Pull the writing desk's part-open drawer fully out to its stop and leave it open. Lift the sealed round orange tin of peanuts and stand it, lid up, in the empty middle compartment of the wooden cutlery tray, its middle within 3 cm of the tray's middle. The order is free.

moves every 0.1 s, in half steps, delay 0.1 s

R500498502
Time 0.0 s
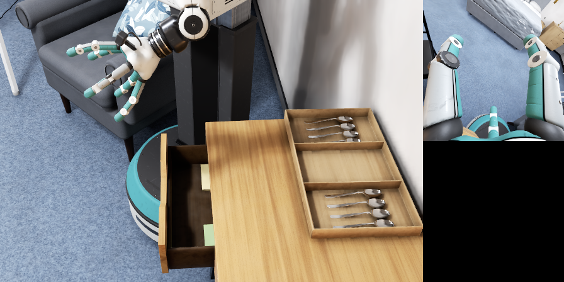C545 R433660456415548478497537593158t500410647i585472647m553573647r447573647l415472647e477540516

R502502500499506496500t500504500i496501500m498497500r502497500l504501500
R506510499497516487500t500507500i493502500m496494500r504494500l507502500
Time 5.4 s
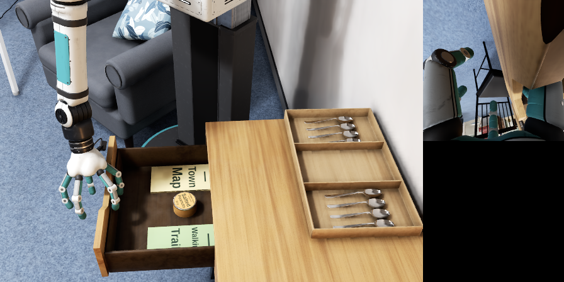C545 R418745439513592463538461416122t500432647i567481646m542557646r460555646l435479646e427592493

R455496498i487494501
R462496498496500501500m489493500
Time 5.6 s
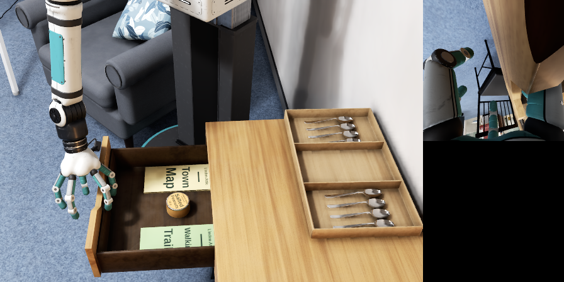C545 R414745439512592462538460416121t500432647i566480646m541557646r460555646l435479646e424592494

R470494497i485494501m487492500
Ri482493501m484491500
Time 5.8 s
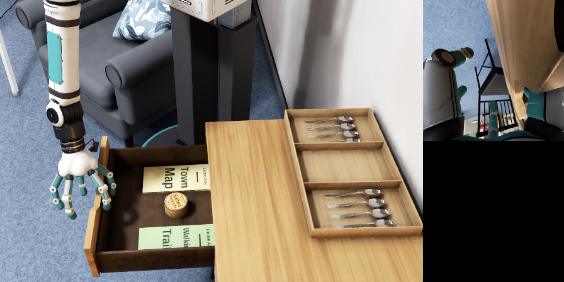C545 R413745439512592461538460417123t500432647i571481646m545558646r460555646l435479646e423593495

R476494499
Ri479493501m481490500
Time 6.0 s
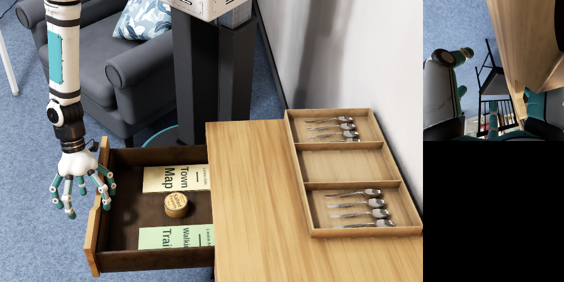C545 R413745439511592461538460416124t500432647i571481646m546558646r460555646l435479646e423593495

R480494500t500501500i490494502m490496501r502498500l502500500
R494490501t500504500i495496501m494499501r504495500l506502500
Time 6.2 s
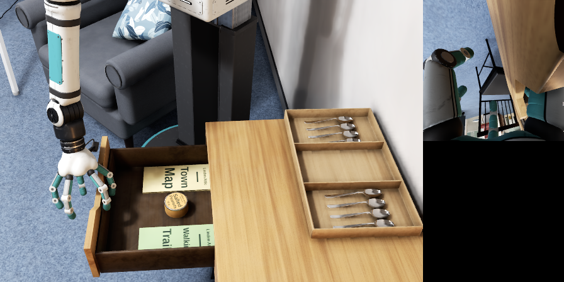C545 R413745439511592461537460416124t500433647i571481646m546558646r460555646l436479646e423593495

R508480502t500508500i496497501m496500501r505493500l509503500
R520462502t500509500i497497501r506491500l511503500
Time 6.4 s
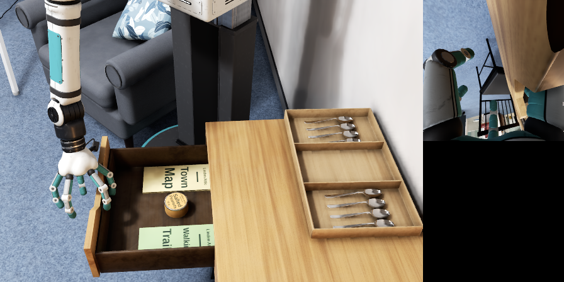C545 R413744439510591461537460416118t500436647i571479646m545559646r463551646l440481646e424591495

R522442503r507491500l511503500
R522422503498498500500t500504500r503496500l505502500
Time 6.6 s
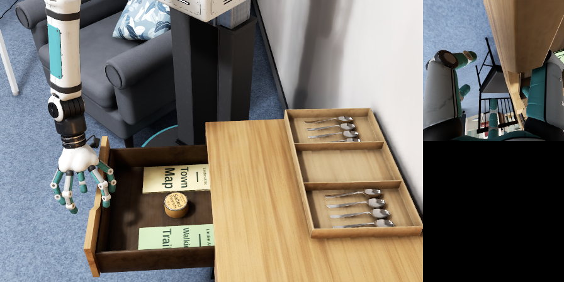C545 R414740439511591460538459417111t500441647i569478646m543558647r466547646l445482646e424589495

R522410503t500503500r503496500l505502500
R538416506500498500500t500504500r502497500
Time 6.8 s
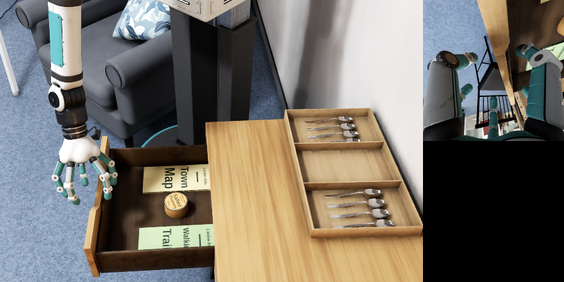C545 R417729439511591460538459417106t500443647i569478647m542558647r468544646l449484646e428577497

R557436511504494499500
R579464511507492495500t500504500
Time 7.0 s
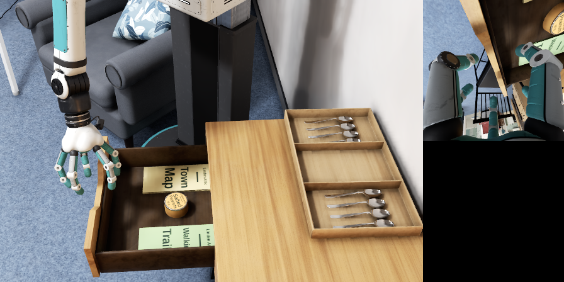C545 R423722440511591461540460417103t500446647i569478647m542558647r470542646l451484647e432570498

R590488512510492494500t500504499i493502500m495494500r504494499l507502499
R595498513510492494500t500516497i474508499m484478499r514480494l523507494
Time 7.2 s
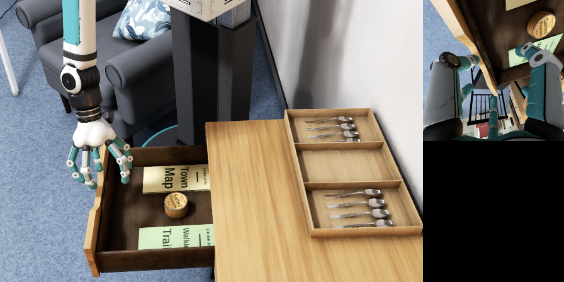C545 R431720441514592464541461417101t500447647i569478647m542558647r470541646l451484646e435568498

R597498513509490496500t500501500i498501500m499498500r499501500l499500500
R599498514509490496500i502500500m501501500
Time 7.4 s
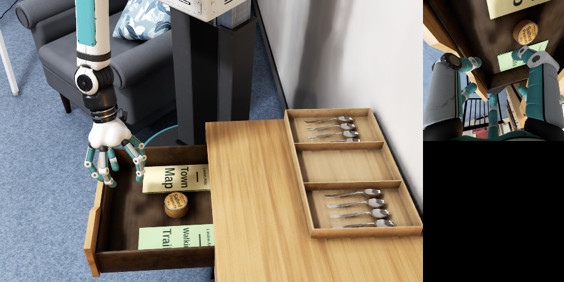C545 R441720442516593468543464417078t500455645i555482647m534547647r477531644l463488644e441567497

R599498514507490495500i505498500m503504500
R599498514505490495500i496501500m498497500l494498501
